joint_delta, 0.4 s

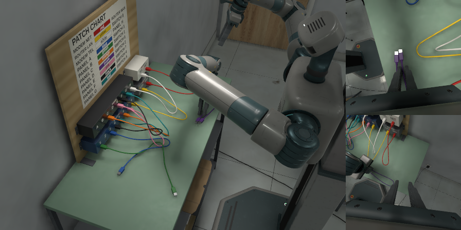R joints 100 83 -69 127 -79 98 -149, 453 -437 270, 30 8 -95, 26 -97 0, 34. L joints 102 -17 -114 89 -77 75 2, 452 -172 15, 3 20 -98, 99 -15 0, 13. Torso joints 632. Base. Camera 211 977 1054, 24 -70 -67, -94 -34 2

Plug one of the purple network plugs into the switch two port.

L500502500503497496502487 B500500500
